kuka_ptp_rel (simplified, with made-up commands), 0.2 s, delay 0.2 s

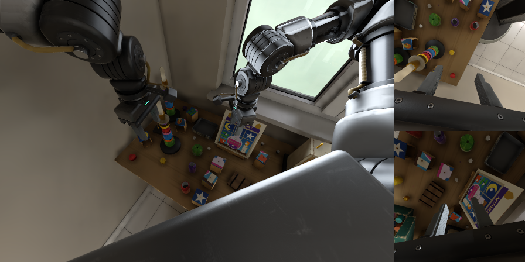R joints 116 44 -116 139 -71 7 102, 381 -278 283, 0 1 -100, 98 -18 0, 45. L joints 122 4 -101 113 -69 26 -110, 412 18 380, 0 0 -100, -76 65 0, 63. Torso joints 796. Base. Head -20 54. Camera 119 -25 722, 55 -20 -81, -34 -94 0

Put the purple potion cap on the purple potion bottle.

SET_base({forward 0.0, left 0.0, turn_left 4.59})
